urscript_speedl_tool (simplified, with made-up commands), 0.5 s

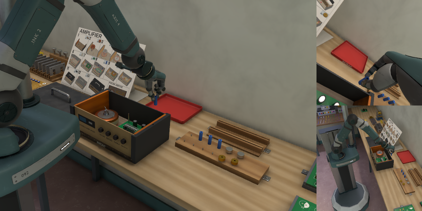R 17 553 1088, 5 99 9, 70 -10 71, 1, tips 15 36 125, 16 59 125, 6 44 66. Base. Camera 722, 2 48 88, 100 -5 0

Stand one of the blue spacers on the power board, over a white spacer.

speedl(in_tool([0.158, -0.096, 0.037, 0.01, 0.04, -0.30]), a=5)
rq_move(255)
set_thumb([0.000, 0.000, 0.000])
set_index([0.000, 0.000, 0.000])
set_middle([0.000, 0.000, 0.000])
set_base([0.000, 0.000, 0.000])
